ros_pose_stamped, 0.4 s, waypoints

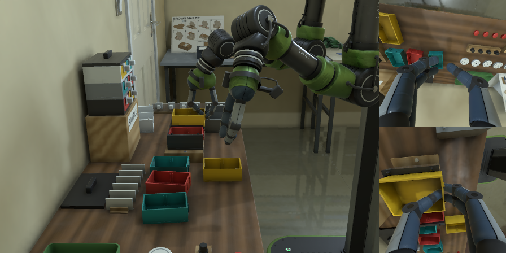R 476 -30 111, -5 -1 -100, -100 -2 5, 0, tips 0 -7 144, 12 7 146, -12 7 146. L 410 424 216, 25 0 -97, -2 100 0, 14, tips 0 16 145, 12 -15 146, -12 -15 146. Base. Camera 438 1246 542, 6 -93 -35, -100 -6 -3
right_pose: {position: {x: 0.4760, y: -0.0302, z: 0.1109}, orientation: {x: 0.714, y: -0.699, z: -0.014, w: 0.022}}
right_gripper: {position: 0.0000}
right_thumb: {thumb_x: 0.0000, thumb_y: -0.0067, thumb_z: 0.1438}
right_index: {index_x: 0.0115, index_y: 0.0071, index_z: 0.1457}
right_middle: {middle_x: -0.0115, middle_y: 0.0071, middle_z: 0.1457}
left_pose: {position: {x: 0.4098, y: 0.4242, z: 0.2163}, orientation: {x: -0.010, y: 0.992, z: -0.001, w: 0.124}}
left_gripper: {position: 0.0143}
left_thumb: {thumb_x: 0.0000, thumb_y: 0.0161, thumb_z: 0.1449}
left_index: {index_x: 0.0115, index_y: -0.0154, index_z: 0.1463}
left_middle: {middle_x: -0.0115, middle_y: -0.0151, middle_z: 0.1464}
base: {forward: 0.0000, left: 0.0000, turn_left: 0.000}

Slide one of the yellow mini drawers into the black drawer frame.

right_pose: {position: {x: 0.4757, y: -0.0301, z: 0.1063}, orientation: {x: 0.714, y: -0.699, z: -0.013, w: 0.021}}
right_thumb: {thumb_x: 0.0000, thumb_y: 0.0203, thumb_z: 0.1268}
right_index: {index_x: 0.0115, index_y: -0.0160, index_z: 0.1325}
right_middle: {middle_x: -0.0115, middle_y: -0.0156, middle_z: 0.1328}
left_pose: {position: {x: 0.4096, y: 0.4240, z: 0.2165}, orientation: {x: -0.010, y: 0.992, z: 0.000, w: 0.125}}
left_gripper: {position: 0.0144}
left_thumb: {thumb_x: 0.0000, thumb_y: 0.0157, thumb_z: 0.1450}
left_index: {index_x: 0.0115, index_y: -0.0153, index_z: 0.1463}
left_middle: {middle_x: -0.0115, middle_y: -0.0150, middle_z: 0.1465}
base: {forward: 0.0000, left: -0.0001, turn_left: 0.000}
